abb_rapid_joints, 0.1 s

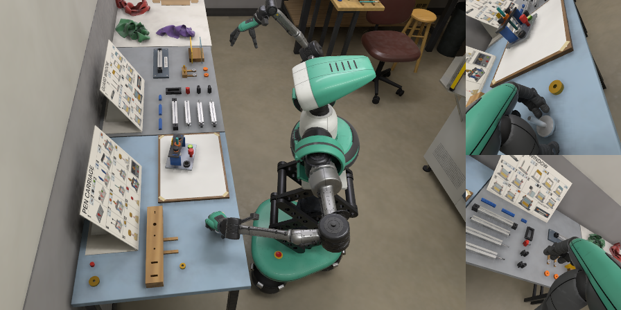R joints 126 93 -70 105 -87 98 -168, 403 -459 329, 0 1 -100, 100 0 0, 96, tips 15 -12 123, 21 106 124, 4 106 125, -13 107 122, -28 104 102. L joints 86 103 -92 113 123 -48 -62, 394 382 4, 3 -5 -100, -59 81 -6, 45, tips 15 -17 124, 24 -77 125, 6 -77 126, -10 -40 66, -22 -39 59. Torso joints 198. Base. Camera 331 1163 1286, 3 -68 -73, -99 -12 6
T_ROB_R: MoveAbsJ [125.8,93.2,-70.5,105.0,-86.9,97.7,-167.7], vmax, fine, tool0;
T_ROB_R: g_MoveTo 96.0;
T_ROB_R: Set_thumb [15.0,-12.0,123.1];
T_ROB_R: Set_index [21.1,105.7,124.2];
T_ROB_R: Set_middle [4.0,106.3,125.3];
T_ROB_R: Set_ring [-12.5,106.7,121.6];
T_ROB_R: Set_little [-28.1,104.4,102.2];
T_ROB_L: MoveAbsJ [85.5,103.2,-92.2,113.2,123.3,-48.2,-62.4], vmax, fine, tool0;
T_ROB_L: g_MoveTo 44.8;
T_ROB_L: Set_thumb [14.8,-16.8,124.1];
T_ROB_L: Set_index [23.6,-76.5,125.3];
T_ROB_L: Set_middle [6.5,-76.7,125.5];
T_ROB_L: Set_ring [-10.2,-40.3,66.0];
T_ROB_L: Set_little [-21.6,-38.9,59.2];
Set_torso [198.2];
Set_base [0.0,0.0,0.0];

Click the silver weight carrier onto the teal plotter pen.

T_ROB_R: MoveAbsJ [125.8,93.1,-70.5,105.0,-87.0,97.7,-167.6], vmax, fine, tool0;
T_ROB_L: MoveAbsJ [85.4,103.0,-92.6,113.0,123.5,-47.9,-62.9], vmax, fine, tool0;
T_ROB_L: g_MoveTo 44.7;
T_ROB_L: Set_thumb [14.7,-16.8,124.2];
T_ROB_L: Set_index [23.5,-76.2,125.3];
T_ROB_L: Set_middle [6.4,-76.1,125.5];
T_ROB_L: Set_ring [-10.2,-40.3,65.5];
T_ROB_L: Set_little [-21.4,-38.9,59.3];
